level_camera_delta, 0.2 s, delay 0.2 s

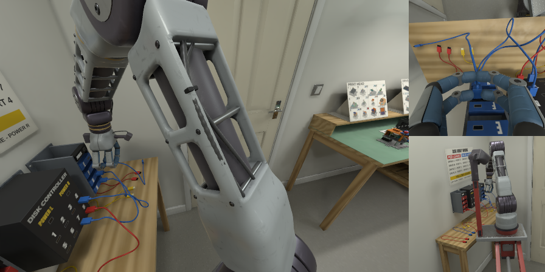R -354 373 415, -11 99 -2, 23 0 -97, 0, tips 18 -7 130, 18 5 131, -18 14 131, -18 -13 130. Base. Camera 1414, 0 51 86, 100 0 0

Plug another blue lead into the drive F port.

R501499501500500500501t500517487i500474478m500473480r500527481 B500500500
